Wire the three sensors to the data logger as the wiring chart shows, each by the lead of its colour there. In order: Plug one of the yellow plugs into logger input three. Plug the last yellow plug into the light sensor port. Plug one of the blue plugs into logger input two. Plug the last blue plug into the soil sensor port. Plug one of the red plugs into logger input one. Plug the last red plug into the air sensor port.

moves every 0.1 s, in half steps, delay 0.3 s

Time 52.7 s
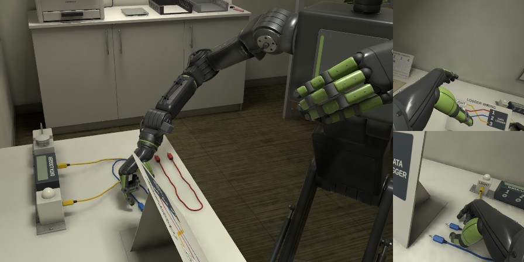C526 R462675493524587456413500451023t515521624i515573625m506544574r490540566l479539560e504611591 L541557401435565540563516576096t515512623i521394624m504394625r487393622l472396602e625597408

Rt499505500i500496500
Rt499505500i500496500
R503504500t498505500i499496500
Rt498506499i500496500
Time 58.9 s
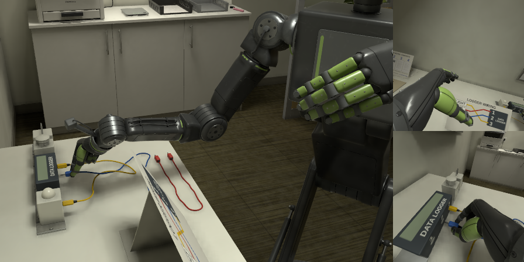C526 R410668519455588485468500595002t517534624i516557625m506545563r490543556l478542551e506635538 L541557401435565540563516576096t515512623i521394624m504394625r487393622l472396602e625597408

Rt501510497i502490497
Rt501512496i502488496
Rt502514495i503485495
Rt502516494i503483493
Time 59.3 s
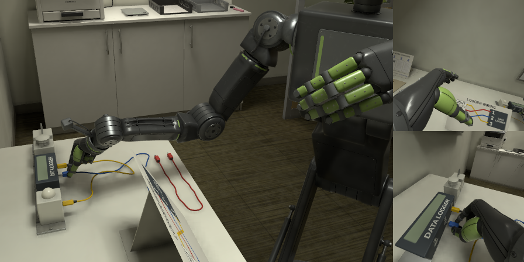C526 R408668518455588485468500595002t517534624i516557625m506545563r490543556l478542551e505635537 L541557401435565540563516576096t515512623i521394624m504394625r487393622l472396602e625597408

Rt502519493i503480492
R497498498i503479491
R495498496499500502500
R492494494498498503500
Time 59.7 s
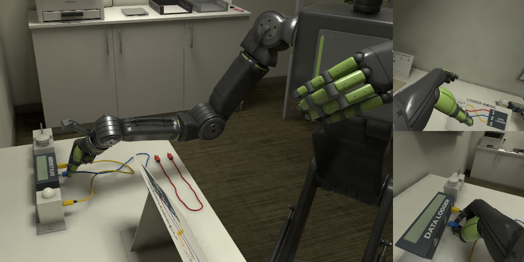C526 R408668518455588485468500595001t517535624i516557625m506545563r490543556l478542551e505635537 L541557401435565540563516576096t515512623i521394624m504394625r487393622l472396602e625597408

R493494492
R495496493t507519493i497478490
R495498496
Rt509519493i499478490
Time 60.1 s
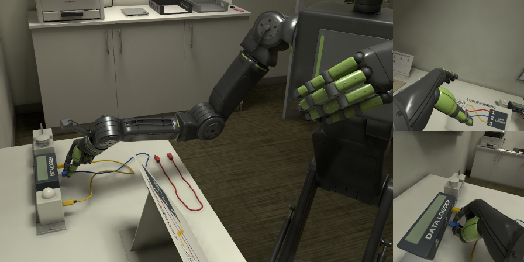C526 R407668518455588484468500595000t513536624i524557626m506545563r490543556l478542551e505634537 L541557401435565540563516576096t515512623i521394624m504394625r487393622l472396602e625597408

R501498498i504481491
hold
hold
Rt501520492i498479490
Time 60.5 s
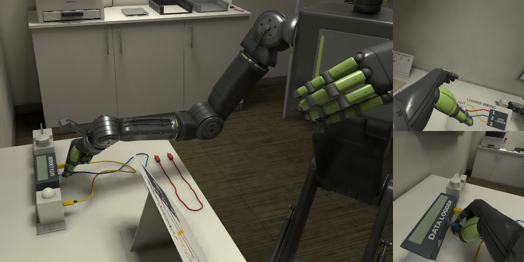C526 R407668517455588484467500594001t519535624i517557625m506545563r490543556l478542551e504634537 L541557400435565540563516576096t515512623i521394624m504394625r487393622l472396602e625597408

hold
hold
R500498497
R501500498t503520492i499479491
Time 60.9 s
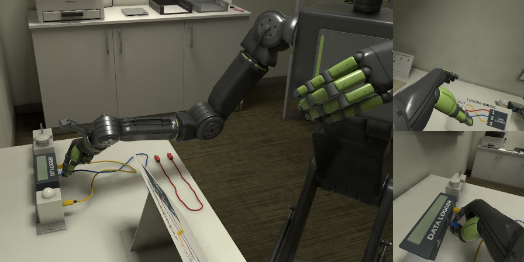C526 R407668518455588484467500595001t519534624i522556625m506545563r490543556l478542551e504634537 L541557401435565540563516576096t515512623i521394624m504394625r487393622l472396602e625597408

R499498494
R499494492i501480491
R498492496i503482492
R497492500
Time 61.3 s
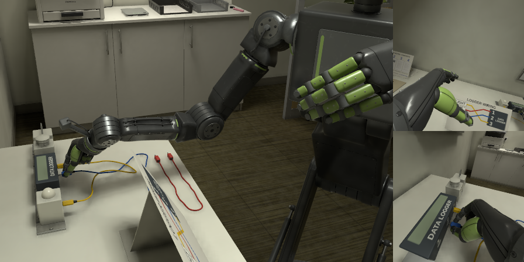C526 R407668517455588484467501594001t519534624i517556625m506545563r490543556l478542551e504634536 L541557401435565540563516576096t515512623i521394624m504394625r487393622l472396602e625597408

R498494503
R496498505499500502500
R498500503
R499500502
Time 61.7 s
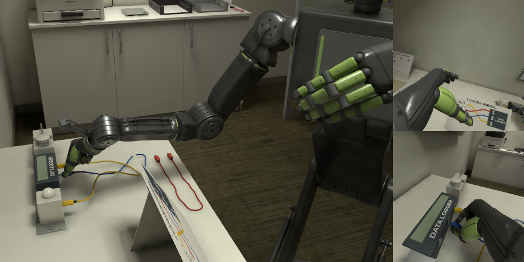C526 R407667517455588484467501594001t520535624i516557625m506545563r490543556l478542551e504634536 L541557401435565540563516576096t515512623i521394624m504394625r487393622l472396602e625597408

hold
R500498500
Rt502519493i504481492
hold
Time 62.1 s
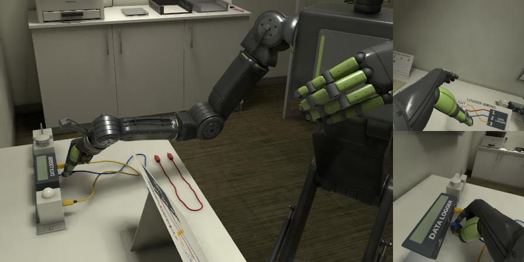C526 R407667517454587483467501594001t519535624i516557625m506545563r490543556l478542551e504634537 L541557400435565540563516576096t515512623i521394624m504394625r487393622l472396602e625597408

hold
Ri498478490
hold
hold
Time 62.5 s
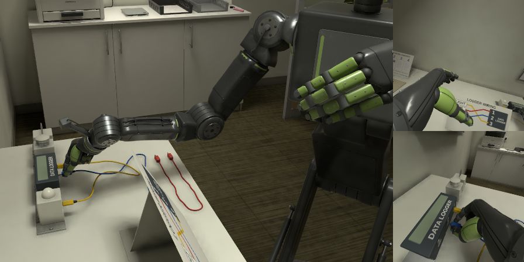C526 R407667517454588484467501595001t519535624i524557626m506545563r490543556l478542551e504634537 L541557401435565540563516576096t515512623i521394624m504394625r487393622l472396602e625597408

Rt505520492i504481492
hold
hold
Ri496478489
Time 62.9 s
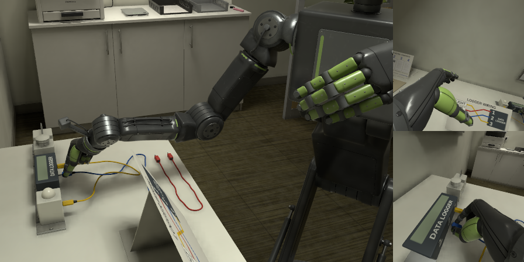C526 R406667517454587483467501594001t518535624i516557625m506545563r490543556l478542551e504634536 L541557400435565540563516576096t515512623i521394624m504394625r487393622l472396602e625597408

Ri495477489
hold
Rt506520492i501480491
Ri503482492
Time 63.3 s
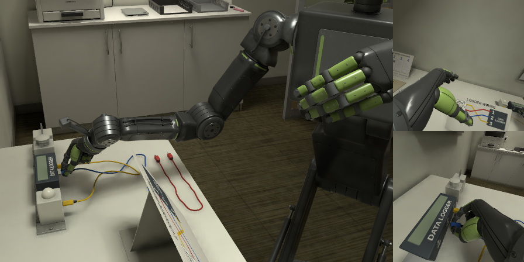C526 R406667517454587484467501595001t518535624i521557625m506545563r490543556l478542551e504634536 L541557401435565540563516576096t515512623i521394624m504394625r487393622l472396602e625597408

hold
R503500502
R503502502t501520493
R503500500
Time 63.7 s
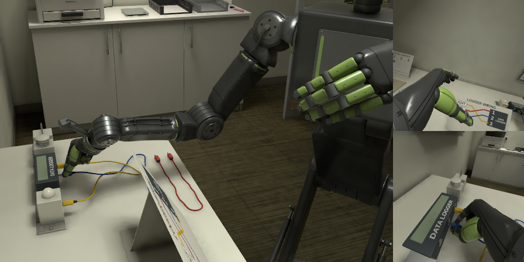C526 R406667517454587483467501594001t521535624i516556625m506545563r490543556l478542551e504634536 L541557401435565540563516576096t515512623i521394624m504394625r487393622l472396602e625597408

R500496497
R500494497t500518494i503483493
R499492502i503482492
R499494504t500519493i503481492
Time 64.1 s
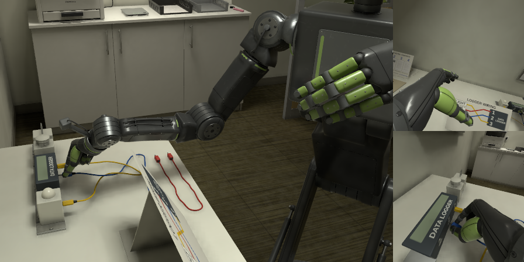C526 R407668516454587483467501594001t521535624i516556625m506545563r490543556l478542551e505634536 L541557401435565540563516576096t515512623i521394624m504394625r487393622l472396602e625597408

R498498506
R499500504
R500502503
R502502501
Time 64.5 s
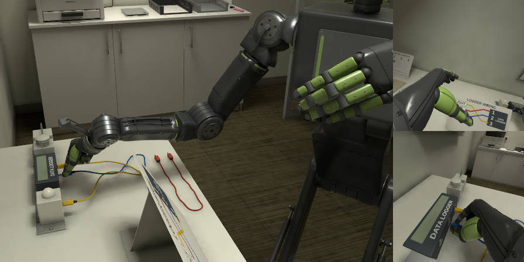C526 R406667517454587483467501594001t520535624i516557625m506545563r490543556l478542551e504634536 L541557401435565540563516576096t515512623i521394624m504394625r487393622l472396602e625597408

R503498500
hold
Rt501518494i503482493
Rt501514495i503485494
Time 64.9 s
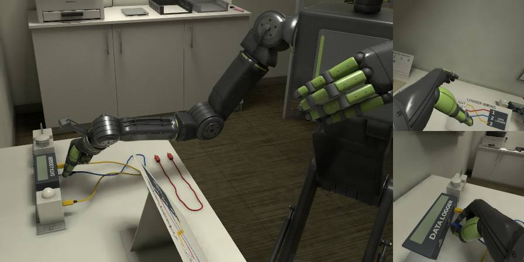C526 R406667517454587483467501594001t519535624i516557625m506545563r490543556l478542551e504634536 L541557401435565540563516576096t515512623i521394624m504394625r487393622l472396602e626597408

Rt500516494i503483493
Rt500510497i502488496m500500499
R512494504t499508498i501491497
R525490507
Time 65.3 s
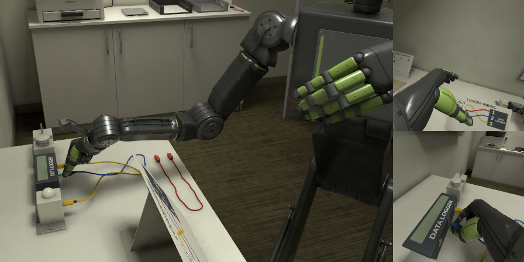C526 R406667517454587483467501594001t519535624i516557625m506545563r490543556l478542551e504634536 L541557401435565540563516576096t515512623i521394624m504394625r487393622l472396602e625597408

R539502512500500503500e527520527
R548516520
R550528521500498503500
R542530521500496503500
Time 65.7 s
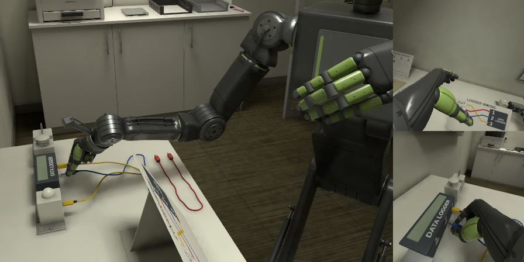C526 R411667518454587483467500594002t518534624i516557625m507545562r490543556l478542551e508636539 L541557401435565540563516576096t515512623i521394624m504394625r487393622l472396602e625597408

R529530515500496500500
R515526507
R504514501
R502504501
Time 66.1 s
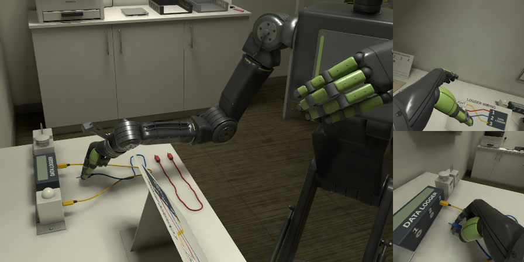C526 R419674523453586483465500594002t518534624i516557625m507545562r490543556l478542551e516641546 L541557401435565540563516576096t515512623i521394624m504394625r487393622l472396602e625597408

hold
hold
Rt499508498i501492498
Rt500503499i501497499
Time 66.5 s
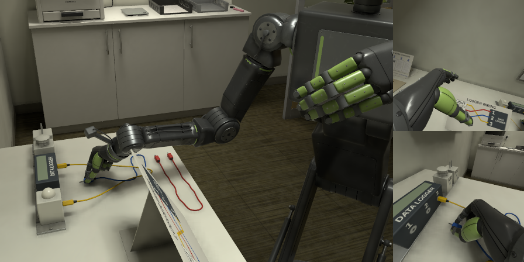C526 R420676523453587482465500594002t518534624i516557625m507545562r490543556l478542551e517641546 L541557401435565540563516576096t515512623i521394624m504394625r487393622l472396602e625597408

Rt500499500i500501500
Rt500497500i500503500
Rt500496500i499504500
Rt499486499i499515499m500499504r500498504l500498503
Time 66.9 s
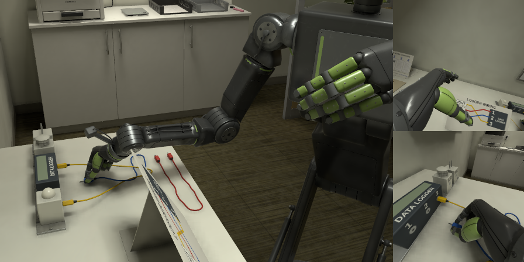C526 R420676523453587482465500594004t518533625i516558626m507545562r490543556l478542551e517641546 L541557401435565540563516576096t515512623i521394624m504394625r487393622l472396602e625597408

Rt497482499i499519499r500499504
Rt498488500i500514500m500499508r500498507l501498506
Rt498495500l501500504
Rm500500506r500500503l500500502
